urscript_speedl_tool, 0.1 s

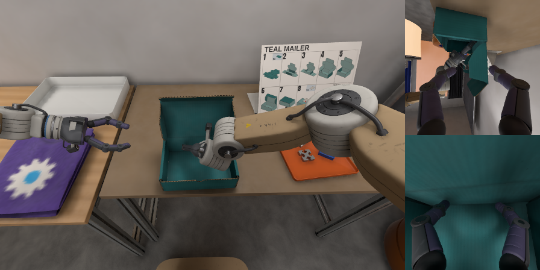R -10 564 415, -19 75 64, 97 22 2, 90, tips 0 -53 146, 0 53 147. L -227 418 354, 87 45 22, -29 8 96, 64, tips 0 40 146, 0 -40 147. Base. Head -1 49. Camera 599, 0 76 65, 100 0 0

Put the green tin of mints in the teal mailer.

speedl(in_tool([-0.055, 0.025, -0.110, 0.05, -0.41, -0.19]), a=5) # right
rq_move(85) # right
set_thumb([0.000, 0.056, -0.002]) # right
set_index([0.000, -0.042, 0.000]) # right
speedl(in_tool([0.002, 0.001, -0.003, 0.00, 0.00, 0.00]), a=5) # left
rq_move(126) # left
set_thumb([0.000, 0.000, 0.000]) # left
set_index([0.000, 0.000, 0.000]) # left
set_base([0.000, 0.000, 0.00])
set_head([0.00, 0.00])
